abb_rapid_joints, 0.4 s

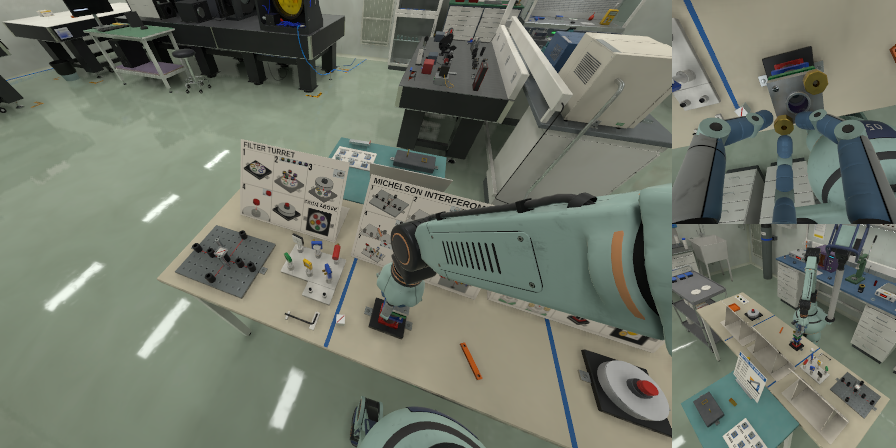R joints -33 3 135 -5 37 171, 265 172 165, 0 0 -100, -70 -72 0, 26, tips 0 -22 146, 17 12 146, -17 11 147. Torso joints 314. Base. Camera 41 235 699, 59 20 -78, 33 -95 0
MoveAbsJ [-33.2,3.2,135.4,-4.5,37.5,170.9], vmax, fine, tool0;
g_MoveTo 26.2;
Set_thumb [0.0,-21.8,145.9];
Set_index [17.2,12.4,146.0];
Set_middle [-17.2,11.1,146.6];
Set_torso [314.5];
Set_base [0.0,0.0,0.0];

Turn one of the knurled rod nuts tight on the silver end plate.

MoveAbsJ [-33.1,3.0,135.6,-4.5,37.4,149.8], vmax, fine, tool0;
g_MoveTo 28.3;
Set_thumb [0.0,-21.8,146.9];
Set_index [19.4,11.5,147.0];
Set_middle [-19.3,11.6,146.7];
Set_base [0.0,0.1,0.0];
